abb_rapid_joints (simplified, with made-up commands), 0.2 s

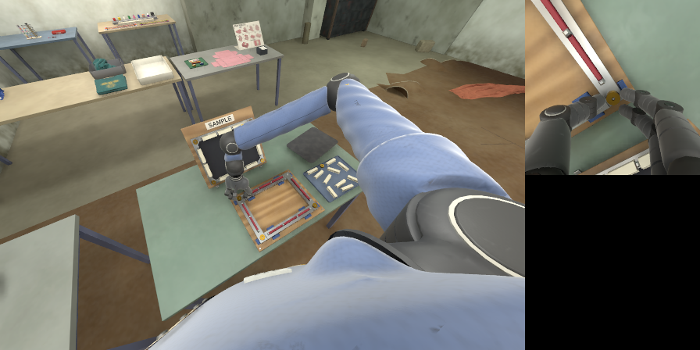R joints 80 33 -109 112 -68 -19 106, 612 -104 60, 3 3 -100, 48 88 4, 23, tips 0 -24 176, 15 23 178, -15 22 178. Torso joints 915. Base. Camera 126 -35 872, 56 -24 -80, -39 -92 0
MoveAbsJ [79.6,32.9,-109.5,112.3,-67.7,-18.9,105.8], v10, fine, tool0;
g_MoveTo 23.4;
Set_thumb [0.0,-23.7,176.3];
Set_index [15.2,22.6,177.8];
Set_middle [-15.2,22.0,177.6];
Set_torso [914.5];
Set_base [0.0,0.0,0.0];

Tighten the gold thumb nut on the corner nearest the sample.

MoveAbsJ [79.2,32.7,-110.0,111.7,-66.9,-19.1,104.0], v50, fine, tool0;
g_MoveTo 21.9;
Set_thumb [0.0,-21.8,176.3];
Set_index [15.2,21.2,177.7];
Set_middle [-15.2,20.6,177.6];
